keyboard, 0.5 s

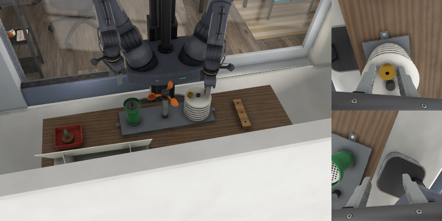R -218 1089 1092, 0 100 0, -63 0 78, 55. L 205 1123 1050, -1 100 0, -5 0 -100, 37. Base. Camera 1262, 1 77 64, 100 -1 0

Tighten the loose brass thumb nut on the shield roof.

L> a1 q63
